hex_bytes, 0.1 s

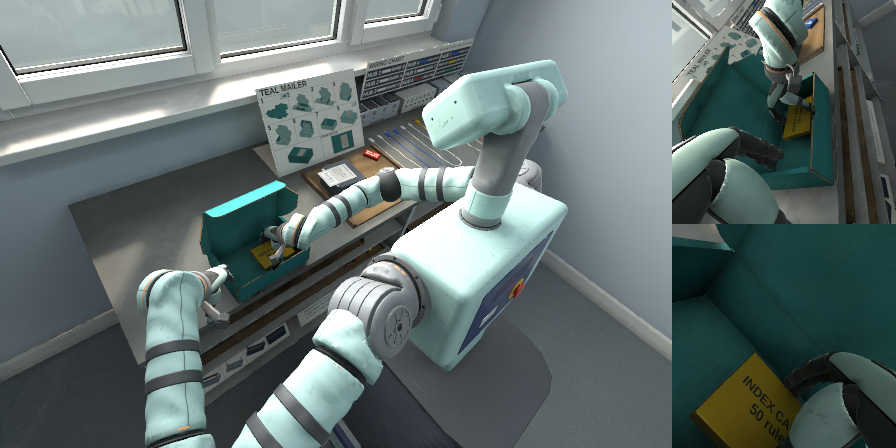R -72 781 564, -1 100 2, -66 -2 75, 71, tips 13 -3 104, 17 80 105, 4 80 105. L -155 660 342, 0 100 0, -19 0 -98, 81, tips 13 11 103, 18 -89 104, 3 -89 105. Base. Camera 1537, 11 75 66, 99 -14 0

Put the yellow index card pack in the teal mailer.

7FD8038438008008004E2800800800800800800800800800800800800800800800000800800800800800800800800800800800800
